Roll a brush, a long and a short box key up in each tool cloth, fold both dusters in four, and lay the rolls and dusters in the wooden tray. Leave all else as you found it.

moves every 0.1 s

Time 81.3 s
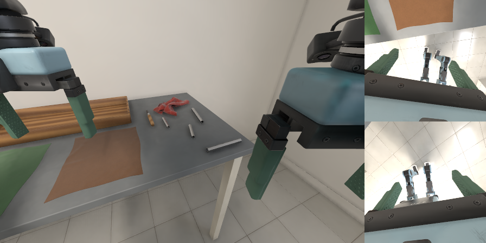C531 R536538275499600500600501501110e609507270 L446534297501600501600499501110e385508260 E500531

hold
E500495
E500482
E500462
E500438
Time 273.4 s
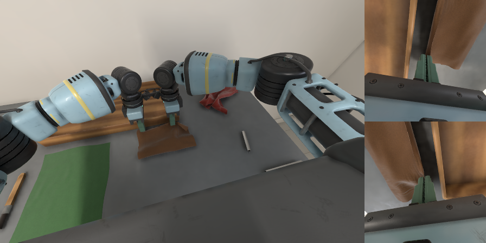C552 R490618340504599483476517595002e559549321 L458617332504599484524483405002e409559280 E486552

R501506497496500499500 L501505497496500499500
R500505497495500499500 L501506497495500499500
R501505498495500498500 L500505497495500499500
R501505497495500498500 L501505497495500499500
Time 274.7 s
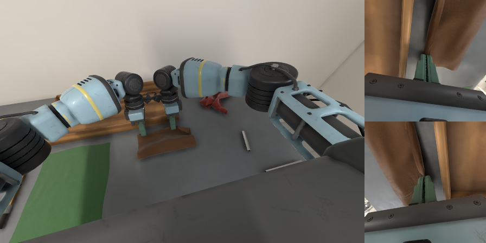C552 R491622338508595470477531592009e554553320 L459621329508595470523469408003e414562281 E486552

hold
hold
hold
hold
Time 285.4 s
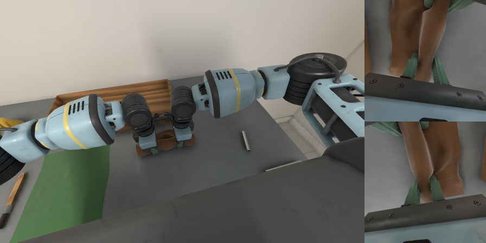C552 R497622320494600498475500597021e576548320 L472622314507600502525500403031e402564275 E486552

R499490501 L500489500
R500489501 L500489501
R500489502501500501500 L500490501
R500490502 L500490501
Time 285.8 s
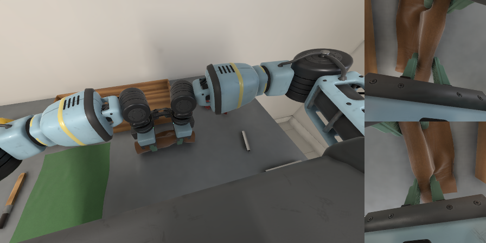C552 R497618321493600499475500597021e576546320 L472617315507600502525500403031e402562276 E486552

R500490501 L500490501
R499490501 L500490501
R499490501 L499490501
R500490501 L499489501
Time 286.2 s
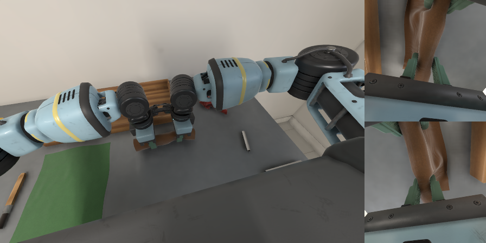C552 R497614321493600499475499597021e577544320 L472613315507600502525500403031e402559276 E486552

R500490501 L500489501
R500490501 L500490501
R500490501 L500490501
R499490502e499491500 L500490501
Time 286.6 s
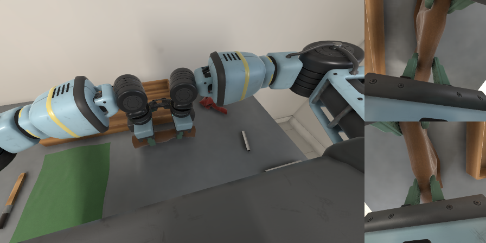C552 R497609322493600499475499597021e577542320 L472608316507600502525500403031e402557277 E486552

R500491502 L500492500
R500494501 L500494500
R500497500
hold
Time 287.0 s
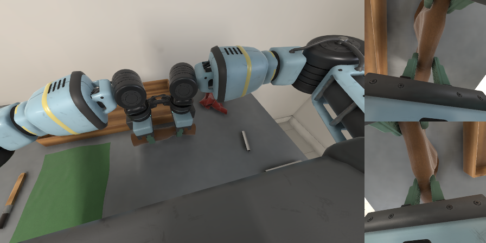C552 R497607322493600499475499597021e577539320 L472605316507600502525500403031e402556277 E486552

hold
hold
hold
hold
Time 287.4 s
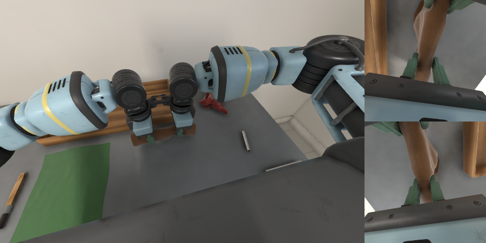C552 R497606322493600499475499597021e577539320 L472606316507600502525500403031e402556277 E486552

hold
hold
hold
R500504500 L500504499
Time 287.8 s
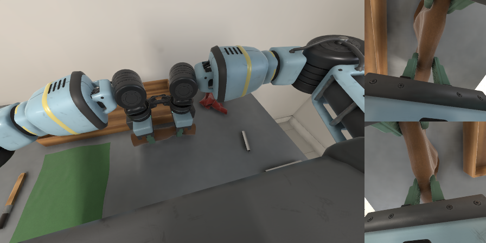C552 R497607322493600499475499597021e577539320 L472606316507600502525500403031e402556277 E486552

R500510500 L500509499
R500516499 L500515499499501500500e500504499
R500519500499500500500 L500519499
R499520503 L499521502
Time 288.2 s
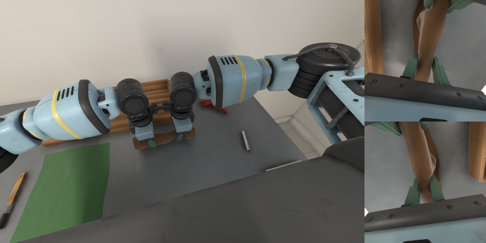C552 R497614322493600498475500597021e577543320 L472613316507600501524499403031e402558277 E486552

R498520506 L499520505
R497517510 L498517509
R497515514 L497515513
R496512517 L496512517
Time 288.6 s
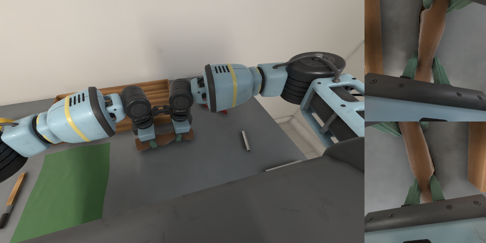C552 R496622327493600498475500597021e574548321 L471621321507600501524499403031e404562277 E486552

R495509518 L495509518
R496505516 L496505515
R497503512 L498503511
R498502507 L499501506
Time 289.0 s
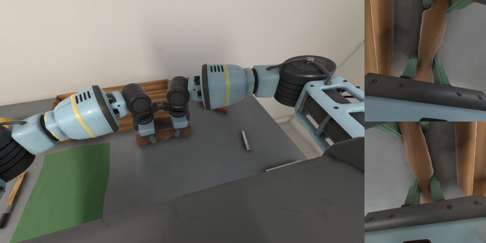C552 R494624333493600498475501597021e572550321 L469623327507600501524500403031e406563278 E486552

hold
hold
hold
hold
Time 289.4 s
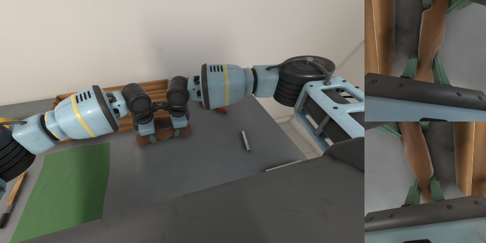C552 R494624333493600498475500597021e571550321 L469623327507600501524500403031e406564278 E486552

hold
hold
R501496500498500499500 L500494499498501499500
R501490499496500498500e497492501 L501488498495501499500
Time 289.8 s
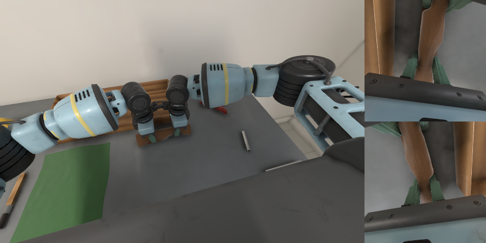C552 R494622333494600495475503597021e571550321 L469621326508600499524497403031e406563278 E486552

R501483497493501498497 L501481497492500498500
R502478494490501497496 L502478494490500497500
R503478489489500497508 L503478488489501497500
R504480484489500497500 L504480483488501498500e502491503
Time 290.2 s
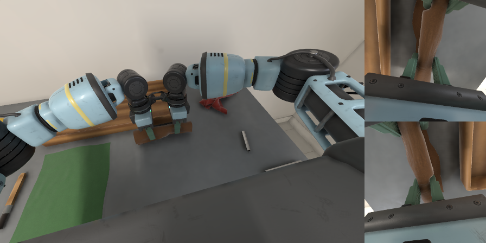C552 R495614329498598481476518595020e570546321 L470612323512598485524482405031e408560279 E486552

R506482480489500497500 L505482479488501498500
R507485477489500497500 L506485476488500497500
R507490475490500497500 L506491474489500497500
R507495474491500497500e504500500 L505495474490501498500
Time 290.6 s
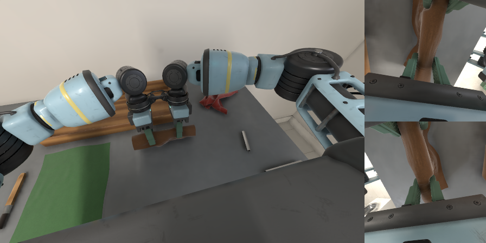C552 R498608319502594466476534591020e571546321 L473607312515594469523466409031e407559279 E486552

R507498474491500497500e504501500 L506497473490501498500
R507499475491501497500e505504499 L506498474491501498500
R506500479493501498500e504505499 L505499479493501498500
R505500485495500499500e504503499 L503500485495500498500
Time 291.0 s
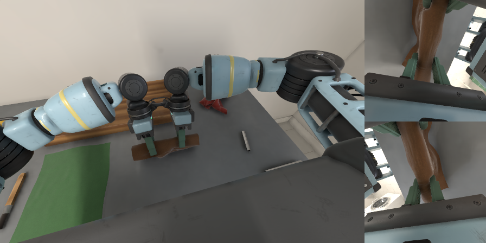C552 R500608309505589455478545587020e573547321 L476606303518589458522455413031e406562278 E486552

R503500492497500499500 L502500491497500499500
hold
hold
hold
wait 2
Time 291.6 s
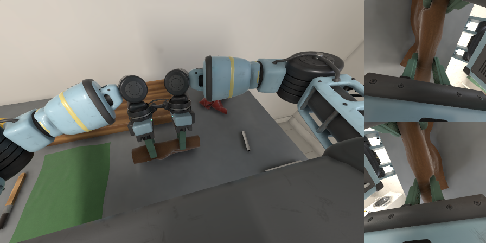C552 R500608308505588453478547586020e573548321 L476606301518588457522454414031e406563278 E486552

R502501494 L501500495
R504501488 L502500488
R506500481 L504500481500501499500
R507500476 L505499476499501499500
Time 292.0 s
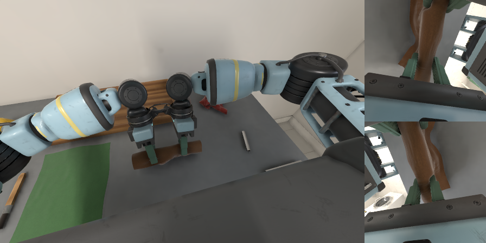C552 R502608301505588454478546586020e575548320 L477607295519588457521453414031e404564277 E486552

R508500473 L506499473
R508500473 L506500473e494501496
R508500474 L506500473
R508500473499501500500e507498499 L506499473
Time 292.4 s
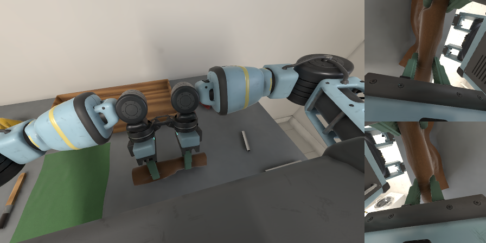C552 R505608290505588453478546586020e578549320 L480607283518588456521453414031e402565275 E486552

R508500473 L505499473
R508500474 L505500474
R508501473 L506500474
R509501473 L506500473
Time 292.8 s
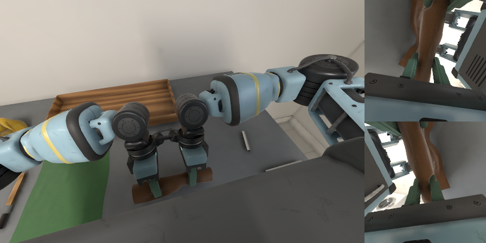C552 R508608278504588453479547586020e580549320 L483607272519588456521453414031e401567273 E486552

R509501473 L506501473
R508502473 L506501473
R508502473e496500500 L506501473
R508502473e496499501 L506501473
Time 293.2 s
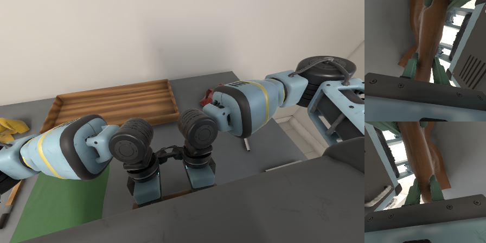C552 R511609266504588453479547586020e580549319 L486607260519588456521453414031e401569273 E486552

R508502473 L506502473
R509502473 L506502473e504503501
R509503474 L506502473
R508506476 L505505475
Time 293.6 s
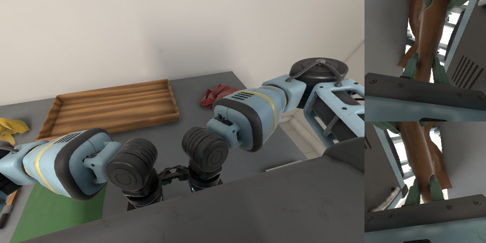C552 R514610255504588453479547586020e578551320 L489609249519588457521453414031e403571273 E486552

R506514482 L504514481
R504521491 L502521491
R501523501500500499500 L499523501
R499521510 L497521509
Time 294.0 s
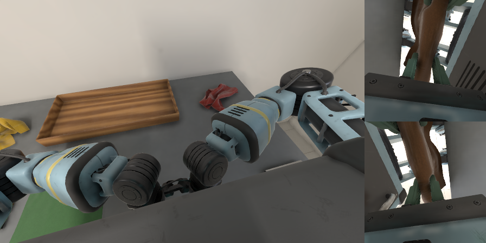C552 R514618252504588453479547586020e576557319 L490617246518588456521453414031e404576271 E486552

R496513518 L496513517
R495505524 L494505524
R494501527e505492501 L493500528
R494500528e504492501 L494500528
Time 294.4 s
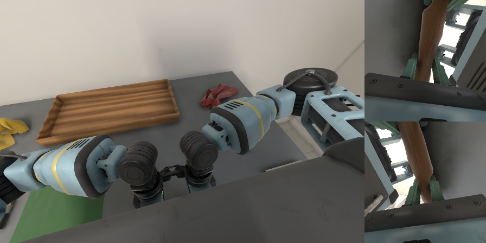C552 R512621262505588453479547586020e578556319 L487619256518588456521453415031e401576270 E486552

R494500528e503494500 L494500528
R494501527501500500500e502495500 L493500528501501500500
R493502528506500502500 L493501529506501501500
R493502530512500503500 L493502530511501502500
